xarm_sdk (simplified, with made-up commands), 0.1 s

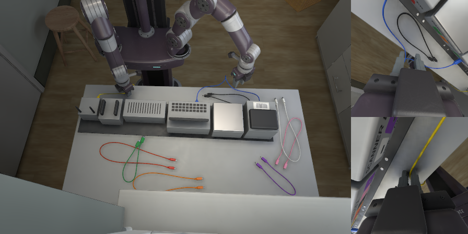R 280 -85 13, -4 -3 -100, -72 -69 5, 12. L 264 492 117, 1 0 -100, 49 -87 1, 28. Base. Camera 918 227 1139, -41 -4 -91, -4 100 -2
right.set_servo_cartesian([280.3, -84.8, 12.8, 177.4, 0.3, -46.3])
right.set_gripper_position(106)
left.set_servo_cartesian([264.1, 492.0, 117.3, 179.7, -0.2, 29.4])
left.set_gripper_position(256)
base.move(0.0, 0.0, 0.0)

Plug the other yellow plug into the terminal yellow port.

right.set_servo_cartesian([280.0, -83.4, 11.3, 177.4, 0.7, -46.1])
left.set_servo_cartesian([264.2, 492.3, 117.1, 179.7, -0.2, 29.4])
base.move(-0.2, 0.1, 0.0)
